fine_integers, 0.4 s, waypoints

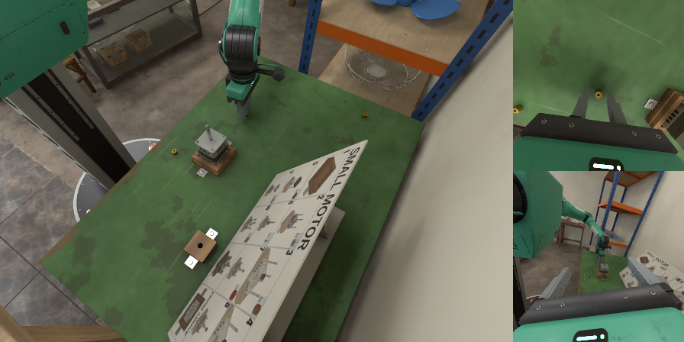R 323 -309 329, 14 99 -7, 90 -10 42, 110. L 472 265 26, 0 0 -100, 18 -98 0, 34. Base. Camera 795 -177 617, -27 42 -87, 84 54 0
32320,-30883,32932,-11472,-15372,-15737,11000,47189,26536,2589,31269,2801,36,3378,0,0,0

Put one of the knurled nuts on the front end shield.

32298,-30866,32941,-11467,-15379,-15742,11000,47212,26608,1377,31255,2809,70,3378,25,10,2
